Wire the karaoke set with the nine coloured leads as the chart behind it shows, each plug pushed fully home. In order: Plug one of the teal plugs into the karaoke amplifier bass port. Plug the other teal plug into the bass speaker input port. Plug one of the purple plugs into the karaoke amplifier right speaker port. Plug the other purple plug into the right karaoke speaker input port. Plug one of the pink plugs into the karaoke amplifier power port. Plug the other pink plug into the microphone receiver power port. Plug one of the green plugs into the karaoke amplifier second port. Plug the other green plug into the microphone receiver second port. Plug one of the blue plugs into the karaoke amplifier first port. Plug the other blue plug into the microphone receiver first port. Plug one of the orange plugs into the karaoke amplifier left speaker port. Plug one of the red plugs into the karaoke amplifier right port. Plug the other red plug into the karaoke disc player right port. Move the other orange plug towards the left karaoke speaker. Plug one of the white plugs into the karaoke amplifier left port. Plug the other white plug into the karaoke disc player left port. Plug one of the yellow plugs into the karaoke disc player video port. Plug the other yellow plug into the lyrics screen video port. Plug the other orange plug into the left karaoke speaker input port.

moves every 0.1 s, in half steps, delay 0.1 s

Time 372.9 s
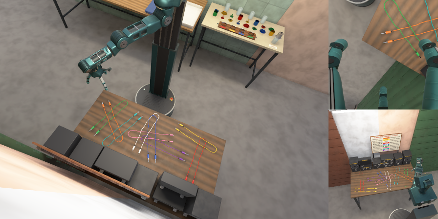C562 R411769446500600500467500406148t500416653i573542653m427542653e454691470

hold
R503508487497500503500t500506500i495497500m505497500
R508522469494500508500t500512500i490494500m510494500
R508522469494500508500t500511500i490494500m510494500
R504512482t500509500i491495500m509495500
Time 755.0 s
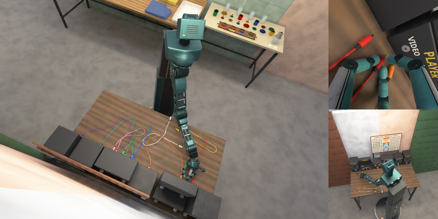C562 R582840289468556424409458508017t500484652i515509653m486508653e564784394

Rt500502499i496498498m504498498
Rt500505497i493496496m508496495
Rt500508496i491495494m511493493
hold
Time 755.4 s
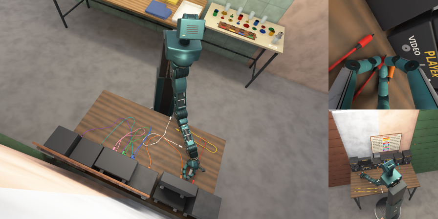C562 R582841289467556424409458509007t500486652i508505650m489506652e564784394

Rt500506497i497498498m508495495
R500498502i501501501m507496496
R502494506t500502499i505503503m504498498
R505492512
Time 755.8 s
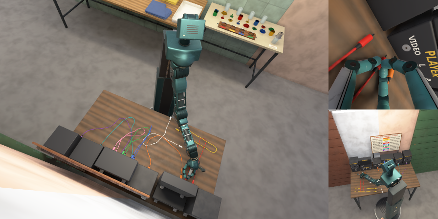C562 R582841289467556424409458509004t500487652i504502648m489506652e564784395

R509492517
R511492523m503498498
R511490525
R509486523
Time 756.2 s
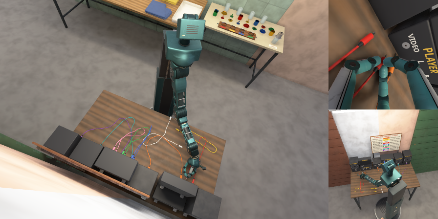C562 R584839293467556424409458509008t500486652i508505650m489507652e563787400

R507482518
R505472512
R504468506
R502476502
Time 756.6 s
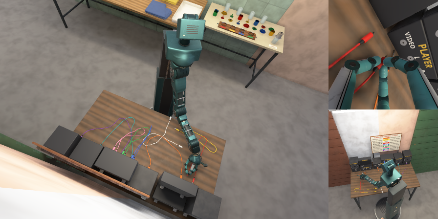C562 R585835297467556424409459509008t500486652i508505650m488507652e563788403

R500492500
hold
hold
hold
R508496496500492500500
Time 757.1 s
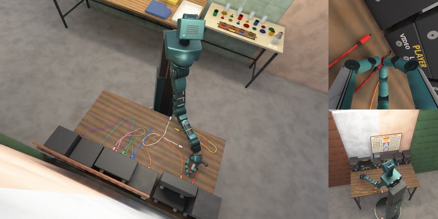C562 R585832297467556424409458509008t500486652i508505650m488507652e563789403

R519492491500484500500
R525492489500480500500
R525498489500478500500
R521502489500482500500
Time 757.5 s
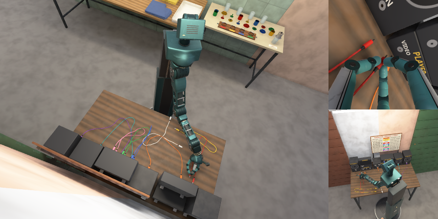C562 R589831295474556421409458500008t500486652i508505650m488507652e563788402

R514502493500488500500
R508502496500494498500
hold
hold
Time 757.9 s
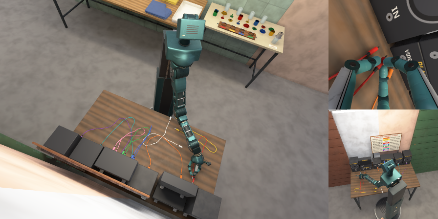C562 R593831294482556419409459491008t500486652i508505650m488507652e563787401

hold
R505504480500510502500
R510510462500520502500
R514512457500522500500
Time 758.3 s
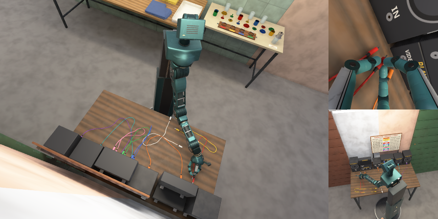C562 R593832292480556420409458494008t500486652i508505650m488507652e564786399

R512516463500520500500t500505498i498499499m505497498
R507516472500514500500t500506497i497498498m506496497
R503518486t500506497i496498498m507495497
R502516496500502500500t500505497i499499499m506496497
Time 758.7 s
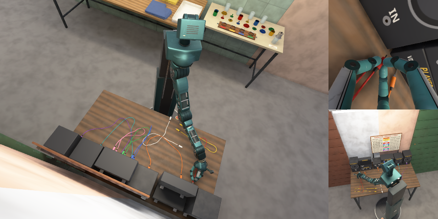C562 R595836284468556424410458507006t500487652i506504649m489507652e571777387

R500514500t500502499i501501501m503498499
R500514500t500501500i501501501m501499500
R500516500t500499500m499500500
R500516502i501501500m499501500
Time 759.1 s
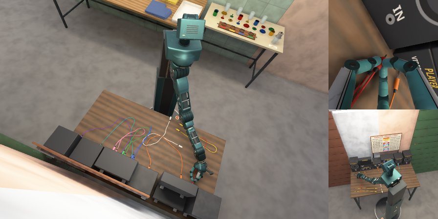C562 R595838283468555423410458508006t500486652i506504649m488507652e572776386

hold
hold
Ri502501502m502499499
Rt500504499i498499500m506496497
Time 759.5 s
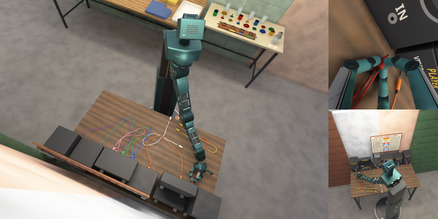C562 R595839283468555423410458508011t500485652i509505650m487508653e573775385

R498504502t500506497i494497497m510494495
R498498500t500507497i492495496m510494495
R498492500i491495495m510494495
R500480500t500505498i493496497m508496496
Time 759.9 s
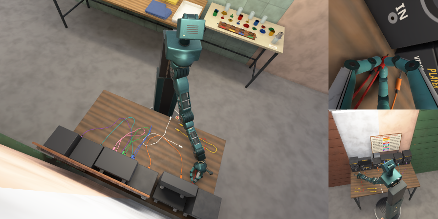C562 R595839284468556423410458508008t500487651i509505651m489506652e572776385

R500472500t500504499i496497498m506497497
R500468500t500504498
R500470500
R500484500
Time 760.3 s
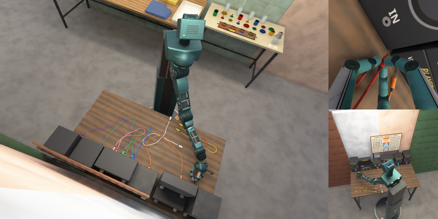C562 R595834284468556423410458508009t500486652i509505651m489507652e571778387

hold
R500500500
hold
R500494500t500506497i493496496m509495495
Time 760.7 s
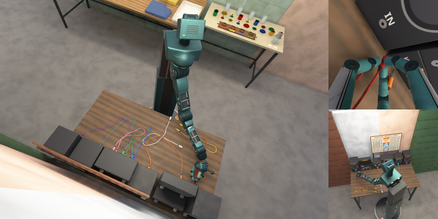C562 R595832284468556424410458508009t500486652i509505651m489507652e571778388

R500474502498500500500t500511494i487492491m515492491
R502448506496502498500t500514493i483490488m519489488
R503422512492502498500t500514493
R505402520486504497500t500515492i483489488m520489487
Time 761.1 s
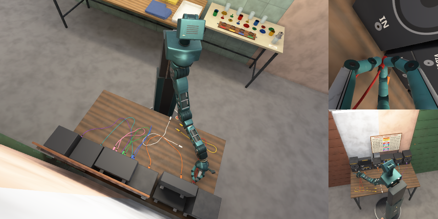C562 R595824285468555423409459509007t500487651i508505650m489506652e570781392

R507394526482504497500t500517490i480488485m522487484
R506394528480506499500t500519489i478487483m525486482
R508396530478506499500t500520488i477486481m526485480
R508398530478506499500i477486482
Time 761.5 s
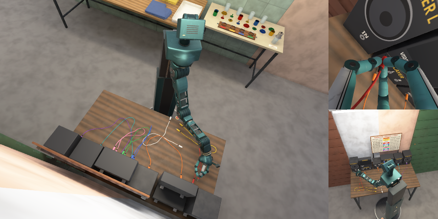C562 R597801290466545417409463517006t500488651i508505650m489506651e570785399

R510398533478506499500
R510398535476506501500
R510398535474506501500
R510398535474506501500
